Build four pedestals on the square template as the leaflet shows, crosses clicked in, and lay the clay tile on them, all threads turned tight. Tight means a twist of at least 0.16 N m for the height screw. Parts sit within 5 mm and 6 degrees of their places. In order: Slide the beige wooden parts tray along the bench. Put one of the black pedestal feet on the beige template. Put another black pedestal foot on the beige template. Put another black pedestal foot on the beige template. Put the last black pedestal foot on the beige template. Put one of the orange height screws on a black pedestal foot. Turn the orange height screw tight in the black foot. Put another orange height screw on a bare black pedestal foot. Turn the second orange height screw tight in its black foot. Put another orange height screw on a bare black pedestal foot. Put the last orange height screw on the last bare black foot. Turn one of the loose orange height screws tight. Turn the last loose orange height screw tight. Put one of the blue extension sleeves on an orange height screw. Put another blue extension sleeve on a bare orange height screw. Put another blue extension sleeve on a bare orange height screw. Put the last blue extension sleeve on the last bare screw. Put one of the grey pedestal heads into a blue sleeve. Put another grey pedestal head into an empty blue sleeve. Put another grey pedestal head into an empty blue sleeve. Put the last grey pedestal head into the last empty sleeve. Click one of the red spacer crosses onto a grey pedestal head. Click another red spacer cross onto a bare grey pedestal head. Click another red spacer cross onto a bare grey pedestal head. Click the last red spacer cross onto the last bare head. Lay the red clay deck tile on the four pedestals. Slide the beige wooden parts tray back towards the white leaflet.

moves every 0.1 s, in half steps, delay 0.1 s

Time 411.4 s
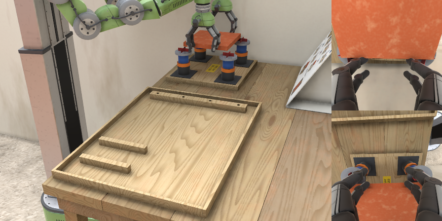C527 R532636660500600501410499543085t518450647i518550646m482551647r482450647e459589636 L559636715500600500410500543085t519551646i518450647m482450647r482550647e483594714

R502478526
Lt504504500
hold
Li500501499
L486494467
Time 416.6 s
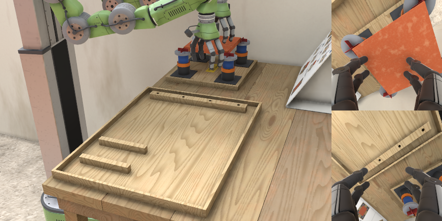C527 R530632602500600501449499586085t518450647i518550646m482551646r482449647e456590610 L551632677500600500449500586086t519551647i518449647m482450647r482550647e479591697

R459500380498538501500 L454498416500538500500
R454498382498538501500 L451498417500540500500
R447498388500538500500 L450498420498540501500
R442500390500538500500 L449498423498538501500
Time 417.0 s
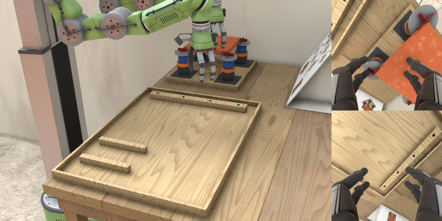C527 R523632577500600501475499597085t518450647i518550646m482551646r482449647e452591600 L542632658500600501476500597086t519551647i518449647m482450647r482550647e474591689

R437500395498538501500 L445498424498538501500
R434498397498538501500 L442498428500538500500
R430498407498538501500 L441500433500536500500
R433498417498534501500 L444498441498534501500
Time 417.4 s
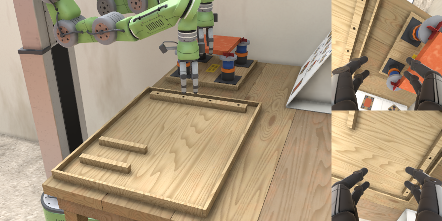C527 R510632554500600501503499600085t518450647i518550646m482551646r482449647e446593590 L531632642500600500504500600086t519551647i518449647m482450647r482550647e469591683

R442498437498528501500 L455498453498528501500
R458498456498520501500 L467500469498520501500
R479498479498510501500 L482500486500510500500
hold
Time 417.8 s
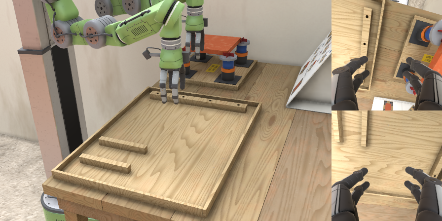C527 R498632539500600501524499597085t518450647i518550646m482551646r482449647e440594585 L522632631500600500524500597086t519551647i518449647m482450647r482550647e464591679

R497496504
R497496504500500500500
R497498504 L497498504
B499500499
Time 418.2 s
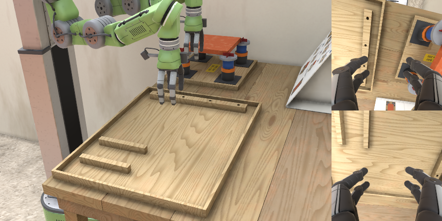C527 R497632538500600500525500597085t518450647i518550646m482551646r482449647e440594584 L521632631500600500525500597086t519551647i518449647m482450647r482550647e464591679

B491496494
B477490484
B465485476
B461484473
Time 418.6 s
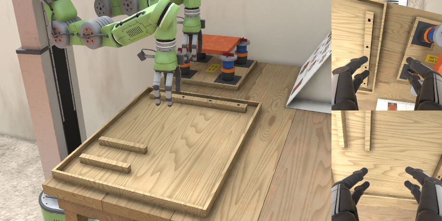C527 R492633536499600500527500596085t518450647i518550646m482551646r482449647e434594583 L518633628499600500527500596086t519551647i518449647m482450647r482550647e460591677

B468486477
B482492487
B489497495
B482497495
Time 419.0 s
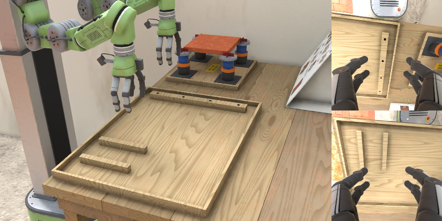C527 R464631527502600501533499594085t518450647i518550646m482551646r482449647e414594578 L496630617502600501533499594086t519551647i518449647m482450647r482550647e446591670

B467494489
B453491484
B445489481
B443488481
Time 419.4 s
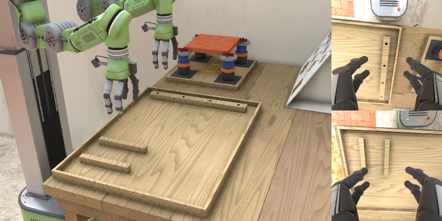C527 R456633528499600500535500593085t518450647i518550646m482551646r482449647e400594579 L489634617499600500536500593086t519551647i518449647m482450647r482550647e434591671

B449489483
B462492487
B479496493
hold
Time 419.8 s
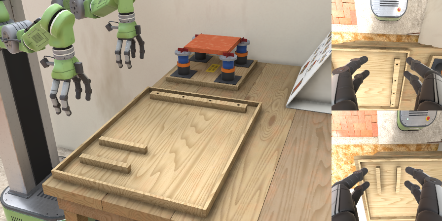C527 R421632527501600501540499591085t518450647i518550646m482551646r482449647e374594581 L459631614501600500540499592086t519551647i518449647m482450647r482550647e413591670

hold
L502500499
hold
hold
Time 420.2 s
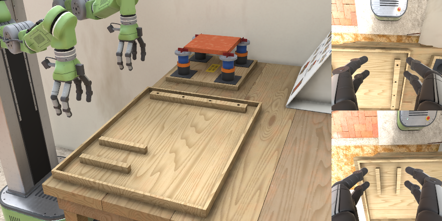C527 R423633527499600501541500591085t518450647i518550646m482551646r482449647e373594581 L462633614500600500541500591086t519551647i518449647m482450647r482550647e412591670

hold
hold
hold
hold
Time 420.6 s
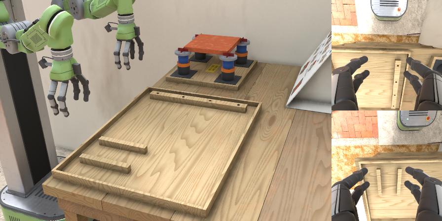C527 R421632527500600500541499591085t518450647i518550646m482551646r482449647e372594581 L459632614500600500541500591086t519551647i518449647m482450647r482550647e411591670

hold
R496510495 L498512492
R495526489e501510493 L498528483
R496546491e500522496 L498546487e505514488
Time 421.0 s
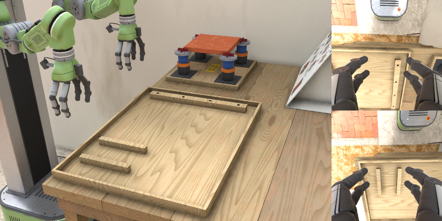C527 R422633526500600500541500591085t518450647i518550646m482551646r482449647e372594581 L460633613500600500541500591086t519551647i518449647m482450647r482550647e412591670

R498560496 L500558496
R499564503 L499566503
R500562504 L500564504
R500552504 L498554505
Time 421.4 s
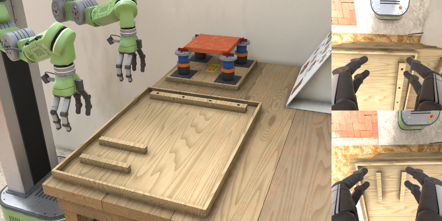C527 R421645524500600501541499591085t518450647i518550646m482551646r482449647e372601581 L460645611500600501541499591086t519551647i518449647m482450647r482550647e412597669

R499538503 L499538503
R499518503 L499520503
R497504504
hold
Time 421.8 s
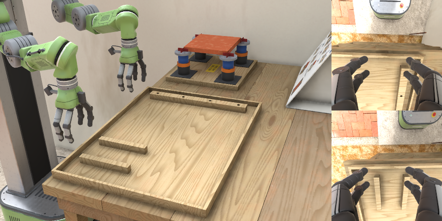C527 R421654525500600501541499591085t518450647i518550646m482551646r482449647e371606582 L460653611500600500541500591086t519551647i518449647m482450647r482550647e411602670

hold
hold
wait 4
R500496504 L498498505
hold
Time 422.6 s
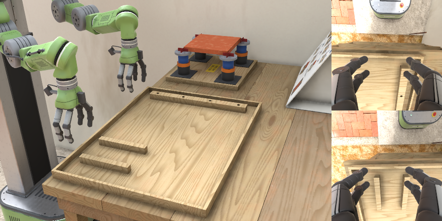C527 R421654525500600501541500591085t518450647i518550646m482551646r482449647e371606582 L460653611500600500541500591086t519551647i518449647m482450647r482550647e411602670

hold
hold
R497520504 L497520504
R495540504 L498542505
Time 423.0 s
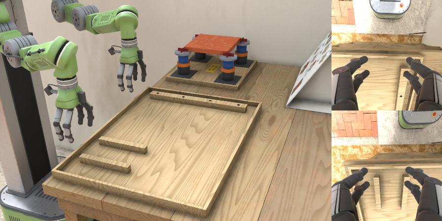C527 R421654525500600500541500591085t518450647i518550646m482551646r482449647e371606582 L460654612500600500541500591086t519551647i518449647m482450647r482550647e411602670

R496548506500502500500 L498552505
R497544504 L499546503
R497540504 L499542503
R497536504 L499536503
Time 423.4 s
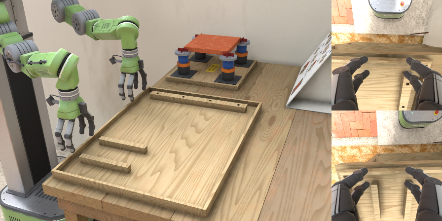C527 R421664525500600501541500591085t518450647i518550646m482551646r482449647e370611583 L460664612500600500541500591086t519551647i518449647m482450647r482550647e411607671

R499528503 L497530504
R501520502 L499522503
R506510499 L506512499
R513502496 L513504496
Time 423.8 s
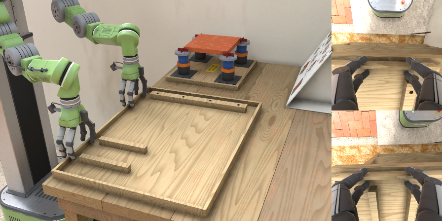C527 R421670525500600501541499591085t518450647i518550646m482551646r482449647e370614583 L460670612500600500541500591086t519551647i518449647m482450647r482550647e410610671

R522498491 L522498491
R531498487 L531498487
R551496477 L554496478
R567496469 L570498470499500498500t499499500
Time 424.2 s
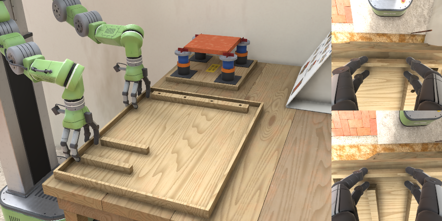C527 R425670523500600501541499591085t519450647i518550646m482551646r482449647e373612580 L464670610499600501541500591086t519551647i518449647m482450647r482550647e414608668

R576498465 L579498466i500500499
R573498467 L575498466
R558494474 L563496474
R542492482 L544492481
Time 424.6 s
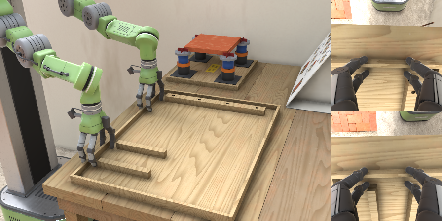C527 R440671516499600501541499591085t519450647i518551646m482551646r482449647e385603572 L479671603499600501541499591085t519551647i518449646m482450647r482550647e425598659

R522494491 L522492491
Re510480493 L511492499t499499499
R503494501
Rt499500499
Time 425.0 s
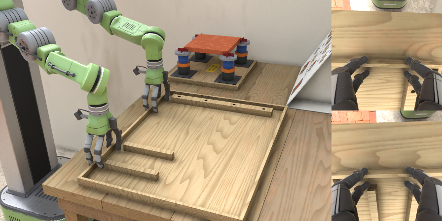C527 R444670514500600501541499591085t519450647i518551646m482551646r482449647e390596568 L483671601500600501541499591084t518550646i518449646m482450647r482550647e430592655

Ri500500501
hold
L499496503 B501500500
Rt500499500 Lt500501501i500501501 B503500500
B505500500
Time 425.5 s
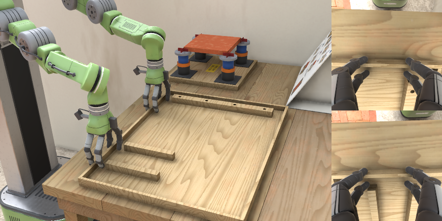C527 R444670514500600501541500591085t518450646i518551647m482551646r482449647e390596568 L484671601500600500541500591084t518550646i518449646m482450647r482550647e431591655

B507500500
Ri500500499 B508499500
Rt499500501 B509499500
B510500500
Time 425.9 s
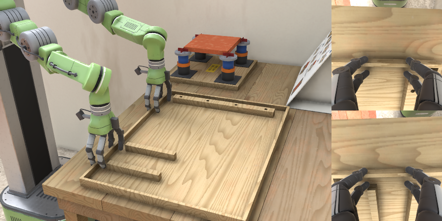C527 R446670513500600500541500591085t518449646i518551647m482551646r482449647e392596567 L485670600500600500541500591084t518551647i518450647m482450647r482550647e433591654

B511500500
B511500500
Li500499500 B510499500
B510500500
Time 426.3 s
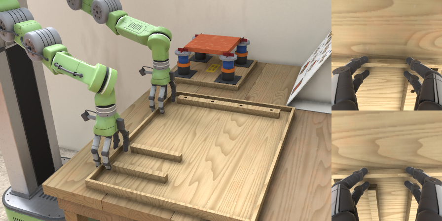C527 R450670511500600500541500591086t518449647i518551646m482551646r482449647e396596565 L490670598500600500541500591084t518551647i518450647m482450647r482550647e437591652

Rt501500500 B510500500
Li500499500 B509500500
Li500499499 B508499500
B506500500
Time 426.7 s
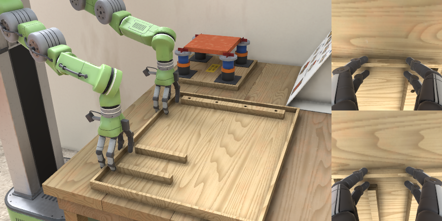C527 R454670509500600500541500591085t519449647i518551646m482551646r482449647e400596563 L493670596500600500541500591085t518551647i518450647m482450647r482550647e440591650

Rt499500500 Lt500500499 B505500500
hold
B502500500
hold
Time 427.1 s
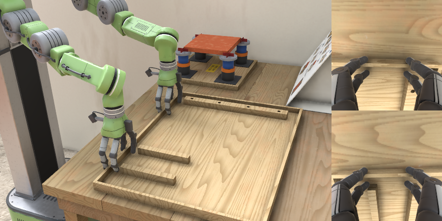C527 R456670508500600500541500591086t519449647i518551646m482551646r482449647e401596562 L495671595500600500541500591085t518550646i518450646m482450647r482550647e442591650

B502500500
B503499500
Rt500500499 B506499500
Lt500500501 B507500500
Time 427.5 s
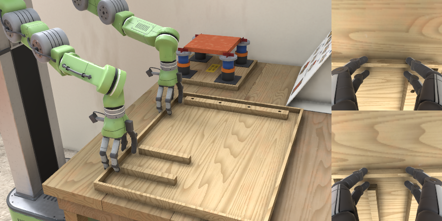C527 R456670508500600500541500591086t518449647i518551646m482551646r482449647e402596562 L496670595500600500541500591085t518550646i518450646m482450647r482550647e443591649

B508500500
Ri500499501 B509500500
B510500500
B511500500
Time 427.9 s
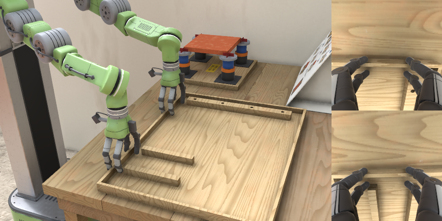C527 R459670507500600501541500591085t519449646i518550646m482551646r482449647e405596561 L498670593500600500541500591085t519550647i518450646m482450647r482550647e446591648

Li500499501 B511499500
Rt499501501 B511499500
B510500500
B509500500
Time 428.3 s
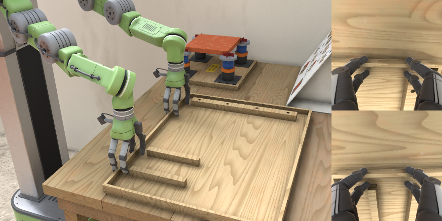C527 R464670505500600501541499591085t519449646i518550647m482551646r482449647e409596558 L503670591500600500541500591085t519550647i518449647m482450647r482550647e450591646

Ri500500499 B508500500
B507500500
B506500500
B505500500
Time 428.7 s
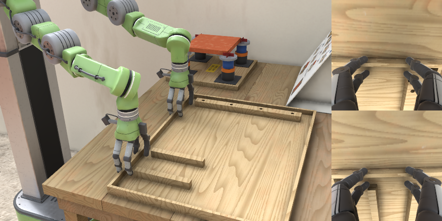C527 R467670503500600500541500591085t518449647i518550647m482551646r482449647e412596557 L506670590500600500541500591085t519550647i518449647m482450647r482550647e453591644

Rt500501500
Lt499500499i500500499
B502499500
B504499500
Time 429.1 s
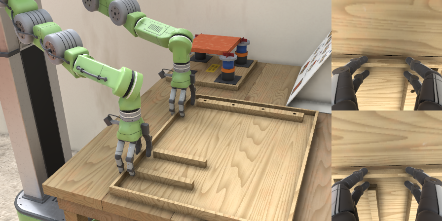C527 R468670503500600500541500591085t518450647i518550646m482551646r482449647e414596557 L507670589500600500541500591085t519550647i518449647m482450647r482550647e454591644

B506500500
B507500499
B509500500
B510500500
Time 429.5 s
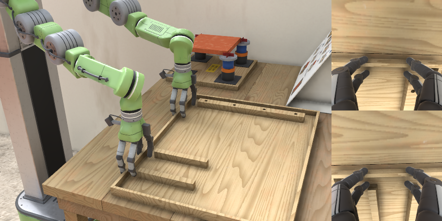C527 R469670502500600501541500591085t518450647i518551646m482551646r482449647e415596556 L508671588500600500541500591085t518551646i518450646m482450647r482550647e456591643

Lt499500501 B510500500
Rt500500499i500500501 B509499500
B508499500
Rt500499500 Li500499501 B506500500
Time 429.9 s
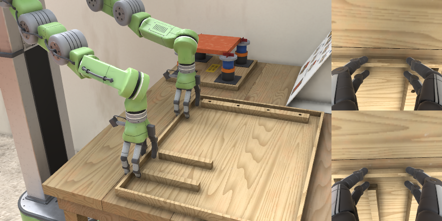C527 R473670500500600501541500591085t519450647i518551646m482551646r482449647e419596554 L512671587500600500541500591085t518551647i518450646m482450647r482550647e460591641

Rt499499500 Li500498501 B504500500
Ri500499500
Lt500499500
hold
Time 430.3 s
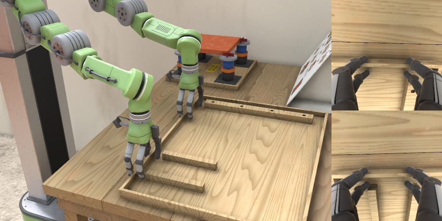C527 R475670499500600501541500591085t518449646i518551647m482551646r482449647e421596553 L514670585500600500541500591085t518551647i518449647m482450647r482550647e462591640

hold
R496498506 L498498505
R495496507
R495492507 L496494506i500500499
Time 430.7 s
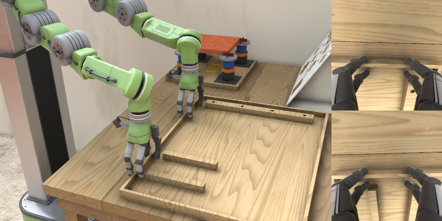C527 R475670499500600500541500591085t518449646i518550647m482551646r482449647e420596553 L515670585500600500541500591086t518550647i518449647m482450647r482550647e462591640

R497486504 L496486506i500501499
R497470504 L496468506
R497450504 L497448504
R497422504 L497424504
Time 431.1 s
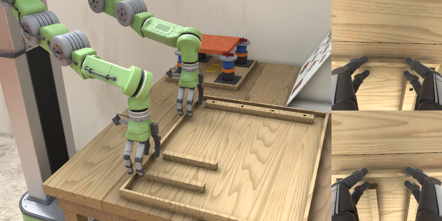C527 R475667499500600500541500591085t518449646i518550647m482551646r482449647e420596554 L515668586500600500541500591085t518550647i518449646m482450647r482550647e461591641

R493400504 L496400506
R478384506 L492384524
R461378510 L489380546
R439380516 L482382569
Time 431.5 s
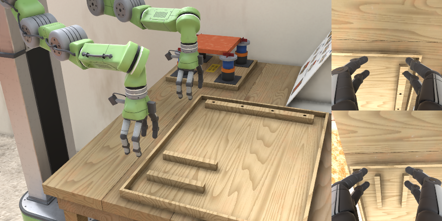C527 R473649499500600500541500591085t518449646i518550647m482551646r482449647e418591555 L514649587501600500541500591085t518550647i518449646m482450647r482550647e459587643

R424390522 L479390584
R417412525 L473412591
R418434524 L472436589
R433464522 L476468574
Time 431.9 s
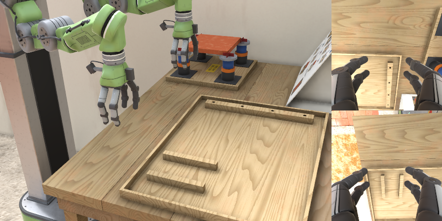C527 R459626503501600499542500591085t518449646i518550647m482551646r482449647e409585559 L510626602501600499541500591085t518550647i518449646m482450647r482550647e454582654

R452488517 L483490553
R474500511 L492500529
hold
hold
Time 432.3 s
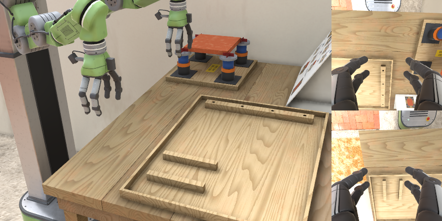C527 R449622506501600500542500591085t518449646i518550647m482551646r482449647e402583563 L507622613501600499541500591085t518550647i518449646m482450647r482550647e449581661

L499500503
hold
hold
hold
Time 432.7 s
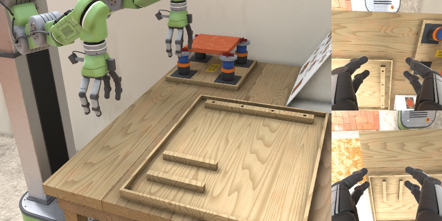C527 R449622506500600500542500591085t518449646i518550647m482551646r482449647e402583563 L507622613500600500541500591085t518550647i518449646m482450647r482550647e449581661

hold
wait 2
R499498503
R499498503 L500500504
hold
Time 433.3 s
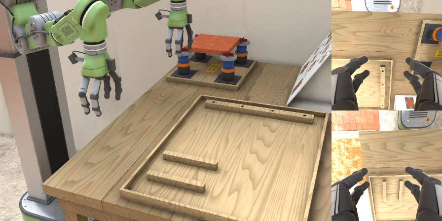C527 R449622506500600501541500591085t518449646i518550647m482551646r482449647e402583563 L507622613500600500541500591085t518550647i518449646m482450647r482550647e449581661

hold
hold
R499498503
hold
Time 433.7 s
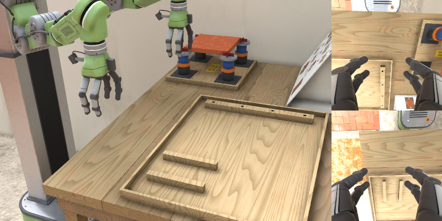C527 R449622506500600500541500591085t518449646i518550647m482551646r482449647e402583563 L507623614500600500541500591085t518550647i518449646m482450647r482550647e449581661

hold
hold
hold
hold
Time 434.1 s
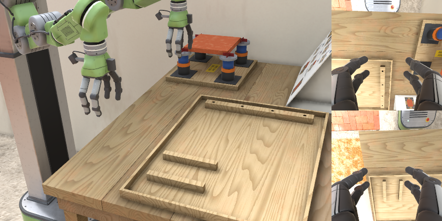C527 R449622506500600500541500591085t518449646i518550647m482551646r482449647e402583563 L507623614500600500541500591085t518550647i518449646m482450647r482550647e449581661

done
